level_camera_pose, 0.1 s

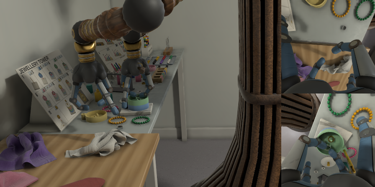R -58 503 1625, 0 100 0, -89 0 45, 15, tips 0 -19 162, 121 0 175, 0 16 163, -121 0 175. L -216 449 1358, 0 100 0, 78 0 63, 38, tips 0 29 163, 146 0 157, 0 -29 163, -145 0 159. Base. Camera 566, -3 29 96, 100 9 0
R486626656500600500411500545015t500500500i500500500m500500500r500500500 L446612589500600500578500563038t500500500i500500500m500500500r500500500 B500500500

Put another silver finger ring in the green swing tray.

R485625656500600500411500546020t500497500m500503500 Lr499500499
